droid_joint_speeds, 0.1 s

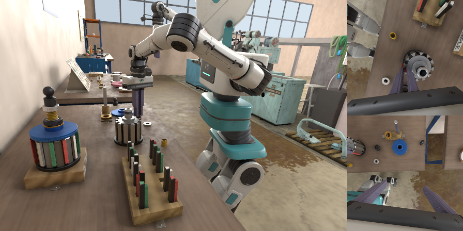R joints -8 126 36 96 -49 107 -153, 350 -368 350, 0 0 -100, 0 -100 0, 128. L joints 118 13 -115 90 -62 74 13, 456 33 118, 0 0 -100, 81 59 0, 12. Torso joints 342. Base. Camera 446 897 419, -16 -93 -33, -99 15 6

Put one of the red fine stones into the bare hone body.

[-0.02, 0.01, 0.00, -0.02, 0.00, -0.01, -0.01, 0.00, -0.04, 0.00, -0.02, -0.01, -0.03, -0.03, 0.00, 0.95, -0.001, 0.000, 0.000, 0.00]
